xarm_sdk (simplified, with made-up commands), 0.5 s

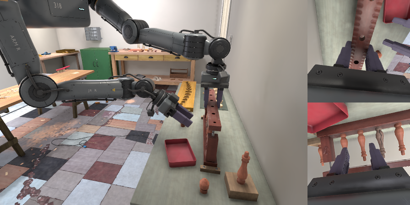R 545 -34 794, 82 0 -58, 1 100 0, 48. L 630 5 849, 0 0 -100, -100 0 0, 35. Base. Camera 570 -662 1123, -23 90 -38, 97 24 -3
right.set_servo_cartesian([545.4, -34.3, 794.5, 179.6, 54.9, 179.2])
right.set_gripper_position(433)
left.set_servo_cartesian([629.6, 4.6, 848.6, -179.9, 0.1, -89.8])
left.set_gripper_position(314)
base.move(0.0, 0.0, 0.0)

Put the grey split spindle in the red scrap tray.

right.set_servo_cartesian([545.6, -34.3, 794.5, 179.6, 54.9, 179.2])
left.set_servo_cartesian([631.3, 80.4, 869.3, -180.3, 0.1, -89.9])
left.set_gripper_position(7)
base.move(0.0, -0.2, 0.0)
